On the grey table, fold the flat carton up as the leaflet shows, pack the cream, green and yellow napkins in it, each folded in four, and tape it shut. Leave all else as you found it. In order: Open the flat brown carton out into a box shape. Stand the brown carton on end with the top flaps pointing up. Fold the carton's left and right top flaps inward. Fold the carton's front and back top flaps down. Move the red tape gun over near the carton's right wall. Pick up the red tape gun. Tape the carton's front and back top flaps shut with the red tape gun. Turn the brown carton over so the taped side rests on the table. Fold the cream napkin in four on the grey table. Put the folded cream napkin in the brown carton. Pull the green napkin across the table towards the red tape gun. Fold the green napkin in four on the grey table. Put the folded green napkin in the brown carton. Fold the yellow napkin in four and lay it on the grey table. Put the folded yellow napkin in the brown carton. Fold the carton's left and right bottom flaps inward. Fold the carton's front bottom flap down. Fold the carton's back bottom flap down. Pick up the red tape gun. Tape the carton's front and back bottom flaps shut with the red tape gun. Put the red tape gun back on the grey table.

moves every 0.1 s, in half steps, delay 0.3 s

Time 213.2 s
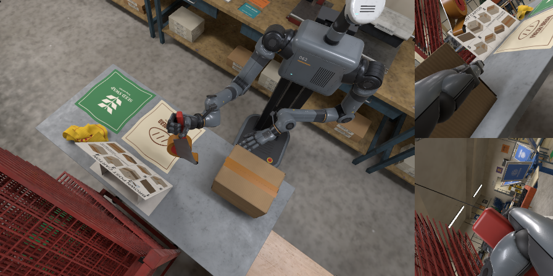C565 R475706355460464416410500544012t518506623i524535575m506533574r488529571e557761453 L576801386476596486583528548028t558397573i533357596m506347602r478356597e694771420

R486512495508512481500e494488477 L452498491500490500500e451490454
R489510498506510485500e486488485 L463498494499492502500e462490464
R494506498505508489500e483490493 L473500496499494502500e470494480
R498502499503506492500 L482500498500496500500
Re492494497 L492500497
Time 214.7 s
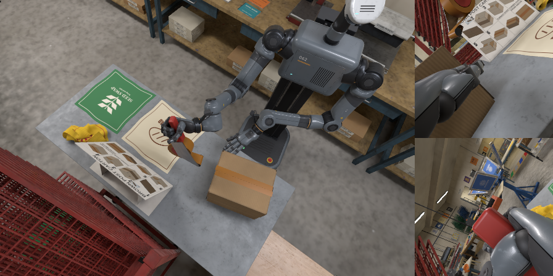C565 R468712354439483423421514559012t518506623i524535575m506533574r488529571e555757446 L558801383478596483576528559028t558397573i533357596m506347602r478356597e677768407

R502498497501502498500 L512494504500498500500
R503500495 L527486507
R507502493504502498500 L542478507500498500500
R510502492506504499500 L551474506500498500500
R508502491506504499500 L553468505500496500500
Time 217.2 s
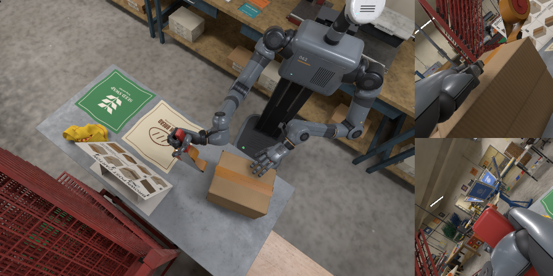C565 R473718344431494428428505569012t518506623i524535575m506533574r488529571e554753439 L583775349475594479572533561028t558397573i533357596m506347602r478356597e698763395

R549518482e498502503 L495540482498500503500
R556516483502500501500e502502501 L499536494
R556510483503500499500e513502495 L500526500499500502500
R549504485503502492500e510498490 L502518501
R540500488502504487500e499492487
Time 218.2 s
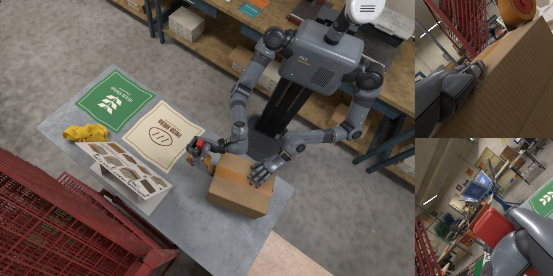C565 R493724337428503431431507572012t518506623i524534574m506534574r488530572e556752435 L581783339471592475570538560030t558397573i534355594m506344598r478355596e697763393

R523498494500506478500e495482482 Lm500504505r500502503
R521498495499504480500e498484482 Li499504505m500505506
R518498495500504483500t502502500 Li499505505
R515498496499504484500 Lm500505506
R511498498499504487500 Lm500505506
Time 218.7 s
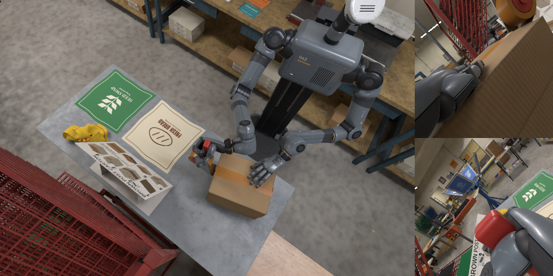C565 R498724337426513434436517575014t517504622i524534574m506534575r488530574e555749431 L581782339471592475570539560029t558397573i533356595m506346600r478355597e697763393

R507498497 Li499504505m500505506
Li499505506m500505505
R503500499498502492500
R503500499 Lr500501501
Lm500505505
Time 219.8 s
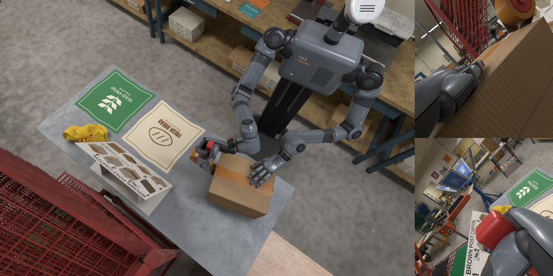C565 R501724336428516432435521573014t517504622i524534575m506534576r488530574e556749431 L580782339470592475570539560028t558397573i533357596m506347601r478356597e697763393

R506486492495498489500 Lm500506506
R506480492
R506478492 Lr500500499
R506478492499500494500 Lr500499499
R507482493 Lr500500499
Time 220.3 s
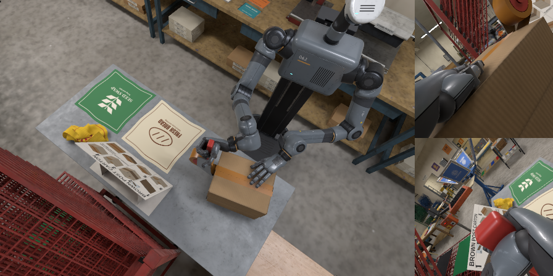C565 R502722335432515428433526569014t517504622i524534575m506534576r488530574e556749430 L580782340470592475570539560028t558397573i533357596m506347601r478356597e697763393

R507486493499502494500
R506490495499502494500 Lr500501501
hold
hold
hold
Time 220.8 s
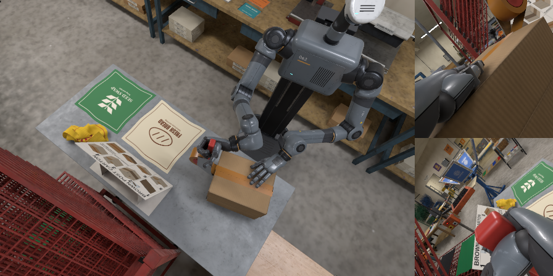C565 R503717333432515428432524569014t517504622i524534575m506534576r488530574e556747428 L580782339470592475570539560028t558397573i533357596m506347601r478356597e697763393

R502498497498502489500
R503498495496502485500
R506494495 Lm500506507
R509490494496500488500
R513484492498500492500
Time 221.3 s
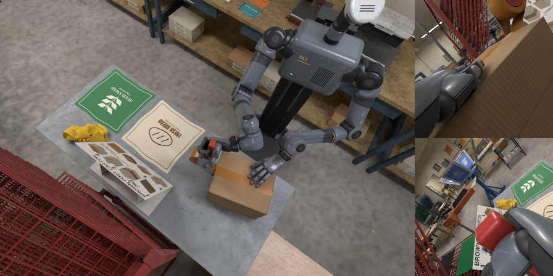C565 R503717333432516428433526569014t517504622i524534575m506535576r488530574e557746428 L580782339470592475570539560028t558397573i533357596m506347601r478356597e697763393

R520480489499502497500
R526476487500502500500
R530474484502502501500e502484482
R533474484503502502500
R533478484502502504500 Lm500506506
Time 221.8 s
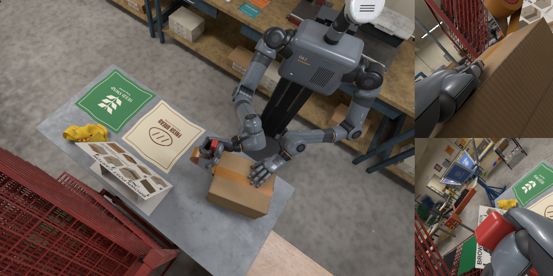C565 R506713331432514428432522569015t516504622i524534575m506535576r488530575e557745426 L581782339470592475570539560028t558397573i533357597m506347602r478356597e697763393

R533482484502502504500
R533490484503502502500
R534490482504502505500 Lm500505506
R536490483504500508500
R535492485503500509500
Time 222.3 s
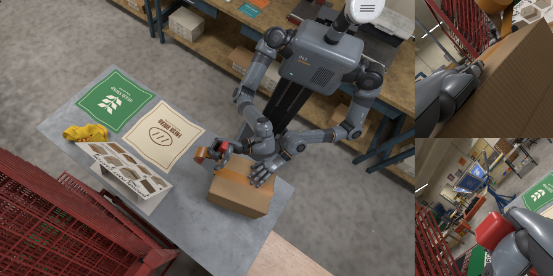C565 R512708328430510429430512570015t516504622i524534575m506534576r488530575e557743423 L581782339470592475570539560028t558397573i533357597m506347602r478356597e697763393

R531496487505502511500 Lm500504505
R531500487506502512500 Lm500504504
R529504486508502513500 Lm500505505
R527506485505502511500t500501500e503494495 Lm500506506
R529508486503500507500 Lm500505505
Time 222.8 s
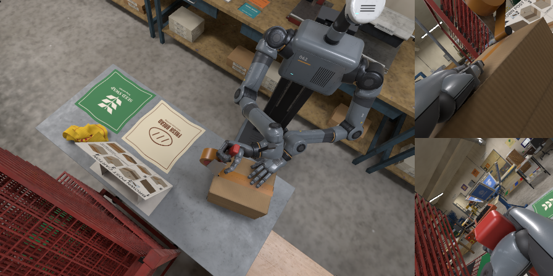C565 R521705325430503429429499570013t519505622i524534575m506534576r488529573e559741421 L581782340470592475570539560028t558397573i533357597m506346601r478356597e697763393

R526508487t499501500 Lm500504504
R525506488 Lm500504503
R525504488 Li499503503m500504503
R524504487 Lm500504503
R521506488 Lm500504502
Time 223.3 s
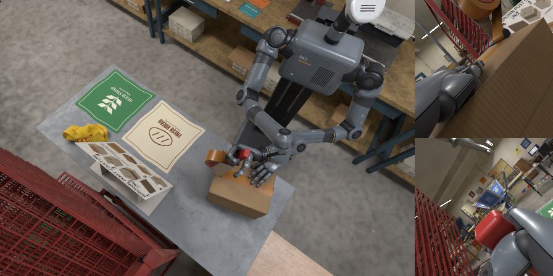C565 R530705322429500429430491570013t518505622i524534575m506534576r488529574e562740419 L581782340470592474570539560027t558397573i533358598m506348603r478356597e697763393

R520504489 Lm500503501
R516504491 Li499503503m500502500
R512504494 Li499503504m500504502
Lm500501499
Lm500500499
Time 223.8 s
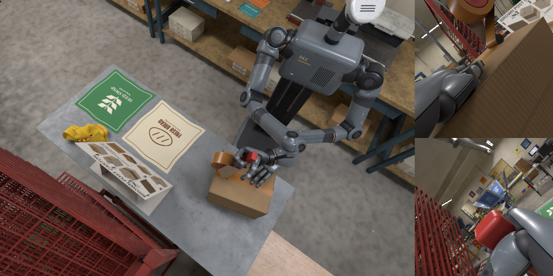C565 R536705319429500429430491570013t518505622i524534575m506534576r488529574e565739416 L581782340470592475570539560028t558397573i533357596m506347600r478356597e697763393

Lm500499499
Li499504504m500503505
R496504499499500497500 Lm500504506
R485500504497500493500 Li499505505m500504506
R473496508496502488500 Li499505506m500504506
R459492513495502482500e485498504
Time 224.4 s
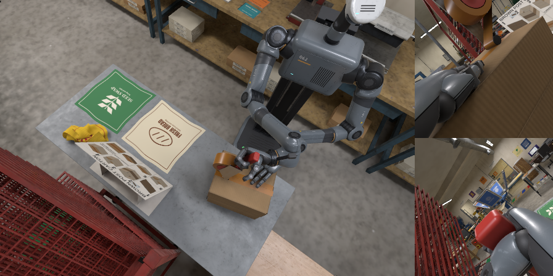C565 R537705319429500429430491570013t518505622i524534575m506534576r488529574e566739416 L581782340471592475570539560029t558397573i533356595m506346599r478355596e697763393

R453490516491500477500e481498506 Lm500504505
R451488518490500476500 Lm500505505
R454490517491500477500
R455492515493500475500 Li499505505m500505505
R455494515493500475500 Lm500505506
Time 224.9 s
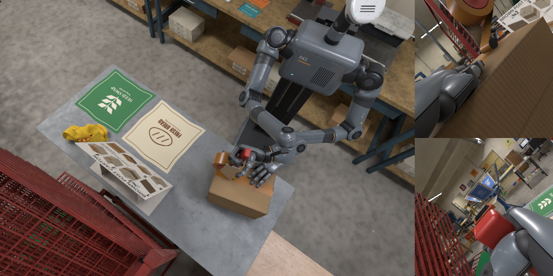C565 R528704322430506429430506571012t518506622i524535575m506533575r488528572e563739417 L581782339470592475570539560029t558397573i533357596m506347601r478356597e697763393

R455496515493500475500 Lm500506506
R457496517493500475500
R465494515493500478500 Li499505506m500505506
R476494510495500482500
R484494506496500488500e491492499
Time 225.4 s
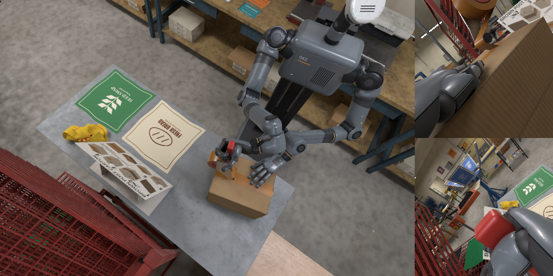C565 R516703327432516428433527569012t518506622i524535575m506534575r488528573e561739417 L581782339470592475570539560028t558397573i533357596m506347601r478356597e697763393

R488496504498500492500
R492498502 Li499505505
R496498499502500497500
hold
hold
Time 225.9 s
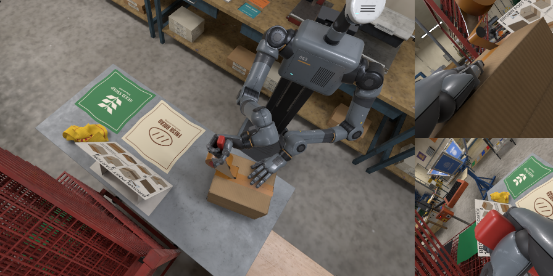C565 R511702329434520427437538568012t518506622i524535575m506534575r488528573e560737417 L581782339470592475570539560028t558397573i533357597m506347601r478356597e697763393

R496500502499500494500
R491502503496500488500
R487504505494500484500
R484504506494500481500
R481504506495500479500
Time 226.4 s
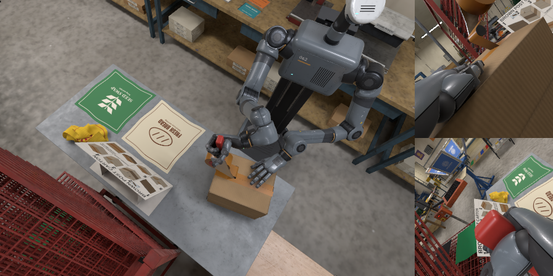C565 R510702329435521427437539568012t518505622i524535575m506534575r488528573e560737417 L581782339470592475570539560028t558397573i533357596m506347602r478356597e697763393

R482504505495500479500
R484506506495500479500
R487506505495500479500
R487504505493500478500 Li499504505
R485502504493500478500
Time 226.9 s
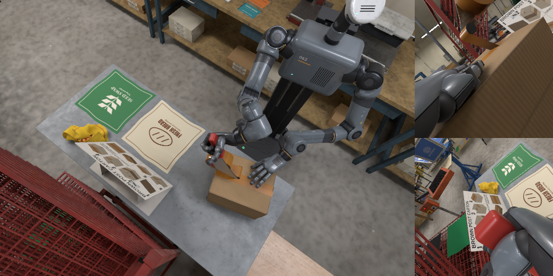C565 R506703330438527426444552565012t518505622i524535575m506534575r488528573e561736416 L581782339470592475570539560028t558397573i533357597m506347602r478356597e697763393

R485502504495500482500
R488502504497500486500 Li499504504
R492500502498500489500
R494498501498500492500
Lm500506505
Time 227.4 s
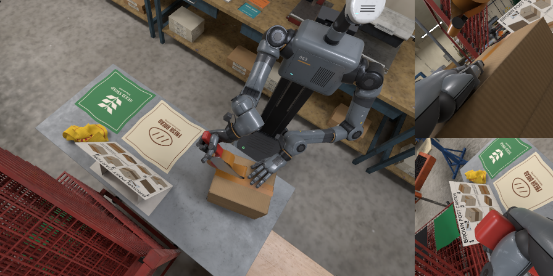C565 R502705332443532424454565561012t518505622i524535575m506534575r488529573e561734415 L581782339470592475570539560028t558397573i533357597m506347601r478356597e697763393

R500500500501500496500 Li499504505
hold
Lm500507506
R497498501 Li499504504
R485498504497502505500 Li499505505m500506506
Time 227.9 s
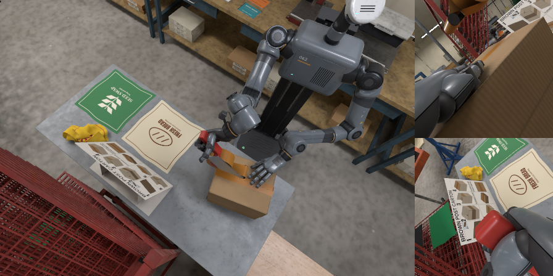C565 R501705332445534423458568560012t518505622i524535575m506534575r488529573e561734414 L581782339470592475570539560028t558397573i533357596m506347601r478356597e697763393

R469498506494504513500e485514519 Li499504504
R455498508492504522500 Lm500506507
R446500511492504526500
R446502511491504528500 Lm500505506
R453502509490504529500 Lm500506507
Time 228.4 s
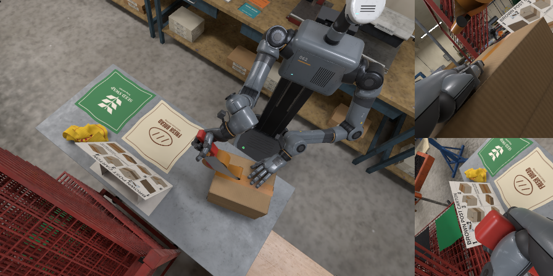C565 R495704333441524423452566558012t518505622i524535575m506534575r488529573e558736417 L581782339470592475570539560028t558397573i533357596m506348601r478356597e697763393

R459502506488504531500
R467504506487502530500
R468508507490496529500 Lm500505506
R468512507491490528500 Li499504505
R473518508491486528500
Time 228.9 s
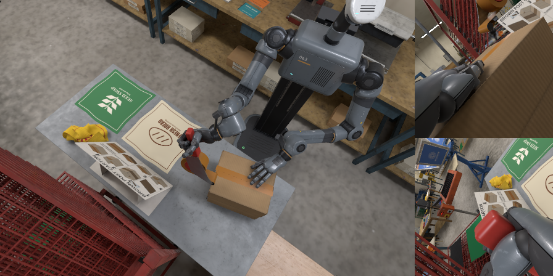C565 R483704335435498424436555554012t518505622i524535575m506534575r488529573e555744426 L581782339470592475570539560028t558397573i533357596m506347602r478356597e697763393

R479520505492484529500e480528557
R485524504495482525500
R491526503494480523500 Li499504504m500505505
R498532503495476521500
R501534506498472520500
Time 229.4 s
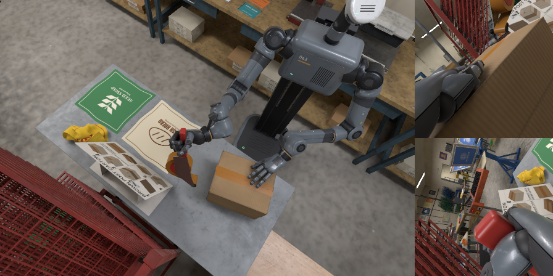C565 R477708337447478418419540542012t518505622i524535575m506534575r488528573e551750437 L581782339470592475570539560028t558397573i533357597m506347602r478356597e697763393

R503536509500472517500
R504536512500470514500 Lm500505506
R511536512501468513500
R515536513504468512500
R520536514505468511500e454476573
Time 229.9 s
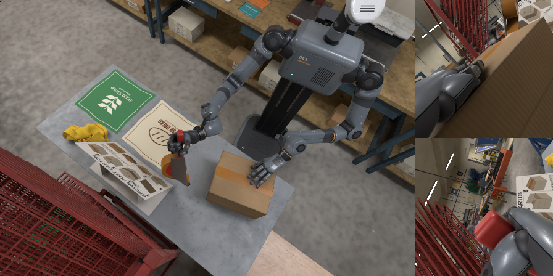C565 R478717339475468409404524518012t518506622i524535575m506534575r488528572e545755456 L581782339470592475570539560028t558397573i533357596m506347601r478356597e697763393

R520534516506468509500e450462572 Lm500504505
R524534519509468508500e450454570
R528532519509468508500e451448564 Lm500504504
R530528520510468507500e457446558 Lm500505505
R531524522512468508500e464448548
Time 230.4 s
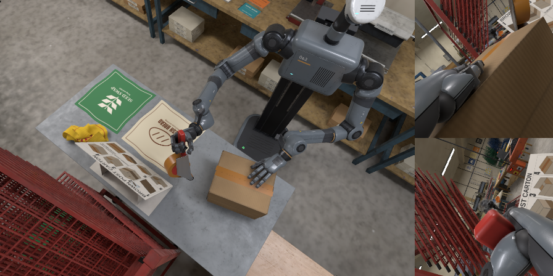C565 R485727343506471404402514489012t518506622i524535575m506533575r488528572e534749474 L581782339470592475570539560028t558397573i533357596m506346601r478356597e697763393

R535524524510468510500e472450544 Li499504505m500505506
R536522525512468511500 Lm500504504
R536520525512468511500 Li499504504m500504503
R538518526512470511500 Li499503503m500504503
R541516526510472514500e497480529 Li499503503m500504503
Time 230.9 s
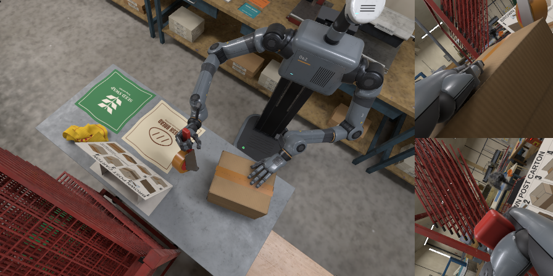C565 R495735350536482408408509462012t518506622i524535575m506533575r488528572e526735487 L581782339470592474570539560028t558397573i533358597m506347602r478356597e697763393

R542514527510472517500e503494527 Lm500504502
R541512528510472517500e507500525 Lm500503501
R538512529511472520500e509502523 Lm500502501
R537514531509474523500e508502520 Lm500504502
R536516532506476523500e506498519 Li499504505
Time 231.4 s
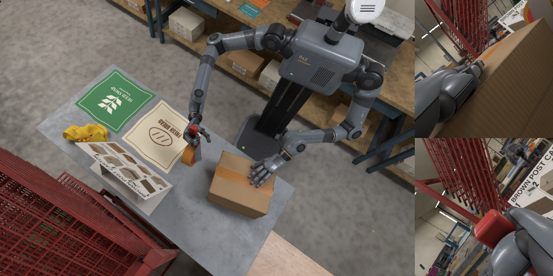C565 R507740358560496420421503439012t518506622i524535575m506533575r488528572e525731495 L581782339470592475570539560028t558397573i533357596m506347601r478356597e697763393

R534516531505476525500
R534518531505478525500 Li499505505m500503502
R533520530503478527500 Lm500503504
R530522530504478529500 Li499505505
R526524530501480530500 Li499505506
